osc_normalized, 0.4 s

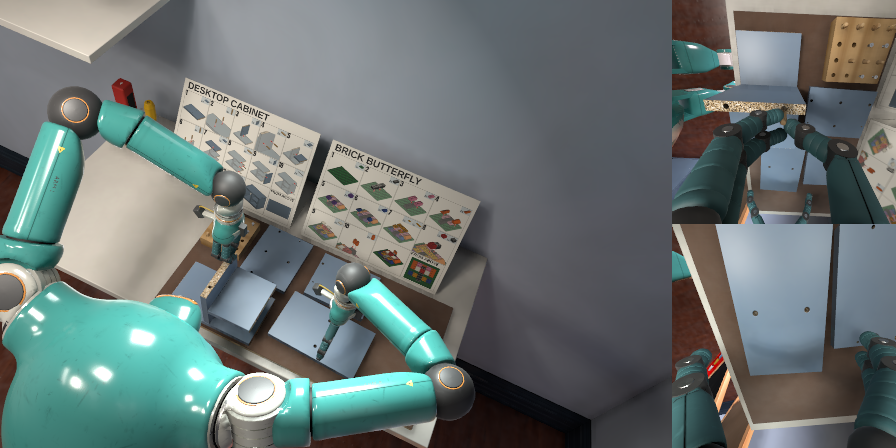R 378 -274 98, 1 1 -100, 100 -7 0, 126, tips 0 -87 138, 12 86 139, -12 86 139. L 377 22 208, -2 0 -100, 100 0 -2, 0, tips 0 9 145, 12 -8 147, -12 -4 144. Base. Camera -193 -351 1284, 58 14 -80, 41 -90 13

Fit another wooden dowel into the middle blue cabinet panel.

[0.000, 0.000, 0.000, 0.000, 0.000, 0.000, -1.00, 0.000, 0.000, 0.000, 0.000, 0.000, 0.000, 0.000, 0.000, 0.000, 0.005, 0.006, -0.058, 0.000, -0.007, 0.000, 1.00, 0.000, 0.009, 0.007, 0.000, 0.012, -0.005, 0.000, 0.000, 0.000, 0.000, 0.000, 0.000]
